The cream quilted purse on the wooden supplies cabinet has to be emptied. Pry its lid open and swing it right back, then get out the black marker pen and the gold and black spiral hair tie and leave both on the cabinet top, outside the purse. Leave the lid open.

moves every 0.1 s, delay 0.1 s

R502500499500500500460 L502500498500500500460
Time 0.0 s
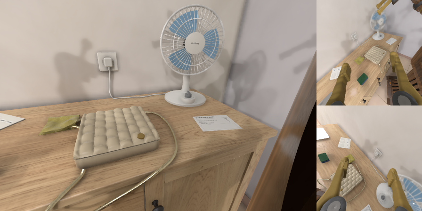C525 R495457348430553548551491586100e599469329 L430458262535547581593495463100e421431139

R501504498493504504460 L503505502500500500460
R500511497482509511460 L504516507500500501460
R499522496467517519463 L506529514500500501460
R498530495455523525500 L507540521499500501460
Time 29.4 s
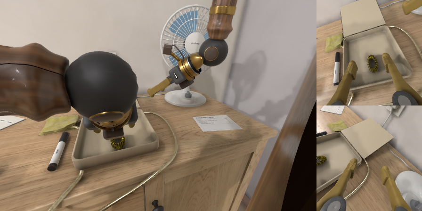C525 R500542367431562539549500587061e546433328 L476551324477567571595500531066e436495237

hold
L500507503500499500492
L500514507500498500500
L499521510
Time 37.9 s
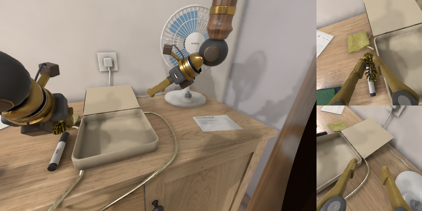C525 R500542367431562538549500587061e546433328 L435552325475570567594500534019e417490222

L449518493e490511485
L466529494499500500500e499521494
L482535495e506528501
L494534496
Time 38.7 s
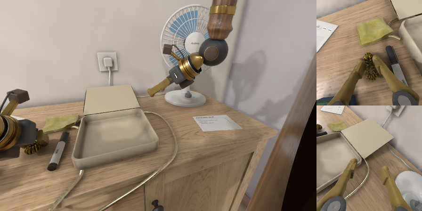C525 R500542367431562539549500587061e546433328 L421566323476570567594500534019e416498218

hold
hold
L502500497499500500531
hold
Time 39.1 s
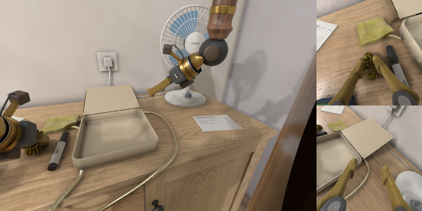C525 R500542367431562539549500587061e546433328 L421566323476571567594500534020e416499218

hold
L502499498500500500500
hold
hold
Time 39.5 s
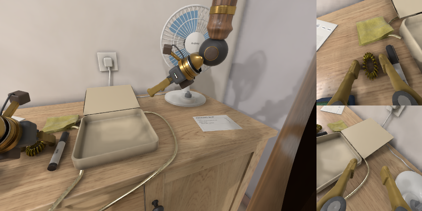C525 R500542367431562539549500587061e546433328 L421566323476571566594500534050e416498218

L502498498
L502490497
L502479495
L503467493
L504458489
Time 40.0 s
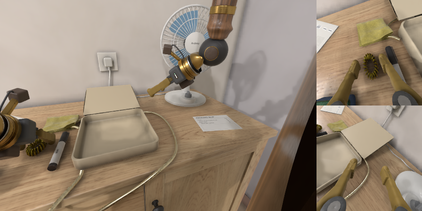C525 R500542367431562538549500587061e546433328 L421563323476570567594500534050e414495217

L507451486
L507448483
L507453484
L506463486
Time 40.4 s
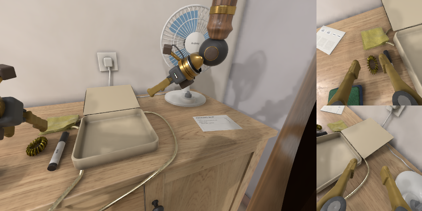C525 R500542367431562538549500587061e546433328 L422548319476570567594500534050e410485213

L505477491
hold
L503495497
hold
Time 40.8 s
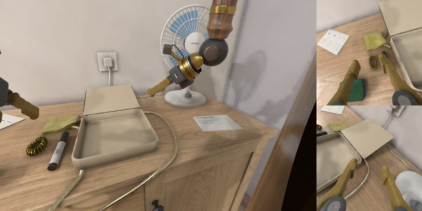C525 R500542367431562539549500587061e546433328 L423541317476571566594500534050e409482212

hold
hold
hold
hold
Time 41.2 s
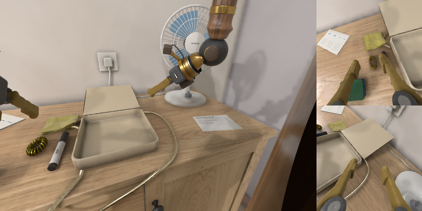C525 R500542367431562539549500587061e546433328 L423540317476571566594500534050e409481212

hold
hold
hold
hold
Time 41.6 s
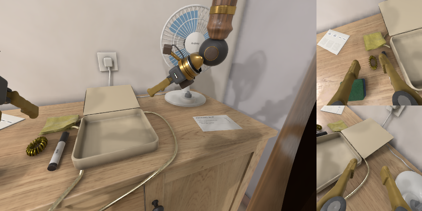C525 R500542367431562539549500587061e546433328 L423540317476571566594500534050e409482212

hold
hold
hold
hold
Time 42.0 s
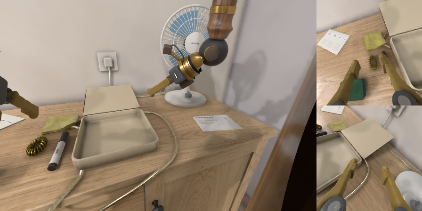C525 R500542367431562539549500587061e546433328 L423540317476571566594500534050e409482212

done
